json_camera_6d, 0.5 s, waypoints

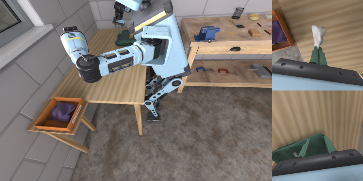R -179 -595 1140, -18 61 78, -98 -20 -7, 44. L -370 -195 805, -5 61 79, 57 -63 52, 3. Base. Camera 1481, -8 -63 -77
{"right": {"position": [-0.179, -0.595, 1.140], "rotation": [-0.112, 0.771, -0.627, -0.978, -0.197, -0.068], "gripper": 0.044}, "left": {"position": [-0.370, -0.195, 0.805], "rotation": [-0.818, -0.476, 0.324, 0.574, -0.629, 0.524], "gripper": 0.003}, "base": [0.000, 0.000, 0.000]}

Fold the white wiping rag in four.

{"right": {"position": [-0.179, -0.594, 1.139], "rotation": [-0.110, 0.770, -0.628, -0.978, -0.196, -0.068], "gripper": 0.045}, "left": {"position": [-0.336, -0.251, 0.867], "rotation": [-0.951, -0.243, 0.191, 0.308, -0.790, 0.529], "gripper": 0.000}, "base": [0.000, 0.000, 0.000]}
